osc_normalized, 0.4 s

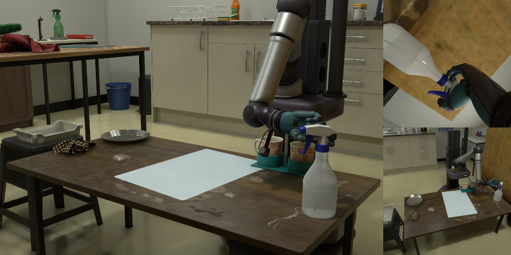R 541 335 622, 75 66 0, -66 75 -8, 56, tips 15 11 124, 23 85 126, 6 79 126, -10 40 66, -21 39 60. Base. Camera 1644 780 916, -78 -59 -22, -60 80 0

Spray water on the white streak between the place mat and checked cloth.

[0.000, 0.000, 0.000, 0.000, 0.000, 0.000, 0.14, -0.001, 0.009, 0.000, 0.000, -0.008, 0.000, 0.000, -0.001, -0.004, 0.000, 0.000, 0.000, 0.000, 0.000, 0.000, 0.000, 0.000, 0.000]
